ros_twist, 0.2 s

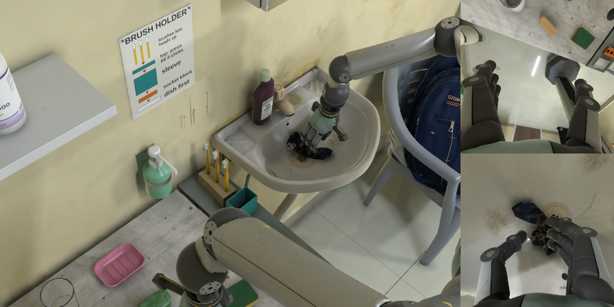R 578 -365 38, 13 -6 -99, 38 93 -1, 34, tips 0 -27 145, 23 25 146, 0 25 147, -23 25 146. L 460 446 338, 0 0 -100, 0 -100 0, 126, tips 0 76 145, 23 -74 147, 0 -74 147, -23 -74 147. Base. Camera 233 755 1259, 34 -57 -75, -85 -53 1

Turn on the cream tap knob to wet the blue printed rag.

right_twist: {linear: {x: -0.013, y: -0.012, z: -0.037}, angular: {x: -0.03, y: 0.25, z: -0.55}}
right_gripper: {position: 0.034}
right_thumb: {thumb_x: 0.000, thumb_y: 0.000, thumb_z: 0.000}
right_index: {index_x: 0.000, index_y: 0.000, index_z: 0.000}
right_middle: {middle_x: 0.000, middle_y: 0.000, middle_z: 0.000}
right_ring: {ring_x: 0.000, ring_y: 0.000, ring_z: 0.000}
left_twist: {linear: {x: 0.000, y: 0.000, z: 0.000}, angular: {x: 0.00, y: 0.00, z: 0.00}}
left_gripper: {position: 0.126}
left_thumb: {thumb_x: 0.000, thumb_y: 0.000, thumb_z: 0.000}
left_index: {index_x: 0.000, index_y: 0.000, index_z: 0.000}
left_middle: {middle_x: 0.000, middle_y: 0.000, middle_z: 0.000}
left_ring: {ring_x: 0.000, ring_y: 0.000, ring_z: 0.000}
cmd_vel: {linear: {x: 0.000, y: 0.000}, angular: {z: 0.00}}
